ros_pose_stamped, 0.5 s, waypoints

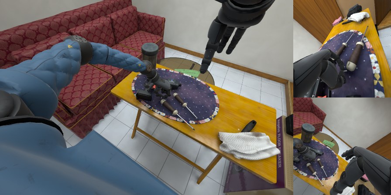R 466 63 1154, 0 0 -100, 100 0 0, 96, tips 17 -13 122, 29 106 124, 6 107 125, -18 107 121. L 577 229 767, -6 -1 -100, -58 81 3, 0, tips 17 -37 108, 24 -52 110, 6 -44 70, -13 -40 62. Camera 129 44 1336, 53 35 -77, 55 -83 0
right_pose: {position: {x: 0.4657, y: 0.0634, z: 1.1540}, orientation: {x: -0.707, y: -0.707, z: 0.001, w: 0.000}}
right_gripper: {position: 0.0960}
right_thumb: {thumb_x: 0.0168, thumb_y: -0.0127, thumb_z: 0.1219}
right_index: {index_x: 0.0291, index_y: 0.1059, index_z: 0.1235}
right_middle: {middle_x: 0.0056, middle_y: 0.1070, middle_z: 0.1246}
right_ring: {ring_x: -0.0180, ring_y: 0.1068, ring_z: 0.1211}
left_pose: {position: {x: 0.5768, y: 0.2293, z: 0.7667}, orientation: {x: 0.305, y: -0.952, z: -0.003, w: 0.033}}
left_gripper: {position: 0.0000}
left_thumb: {thumb_x: 0.0170, thumb_y: -0.0370, thumb_z: 0.1080}
left_index: {index_x: 0.0243, index_y: -0.0515, index_z: 0.1097}
left_middle: {middle_x: 0.0056, middle_y: -0.0440, middle_z: 0.0696}
left_ring: {ring_x: -0.0132, ring_y: -0.0403, ring_z: 0.0617}

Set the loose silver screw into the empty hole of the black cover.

left_pose: {position: {x: 0.5702, y: 0.2469, z: 0.8217}, orientation: {x: 0.305, y: -0.952, z: -0.003, w: 0.034}}
left_thumb: {thumb_x: 0.0179, thumb_y: -0.0406, thumb_z: 0.1064}
left_index: {index_x: 0.0244, index_y: -0.0481, index_z: 0.1079}
left_middle: {middle_x: 0.0056, middle_y: -0.0439, middle_z: 0.0701}
left_ring: {ring_x: -0.0131, ring_y: -0.0403, ring_z: 0.0622}
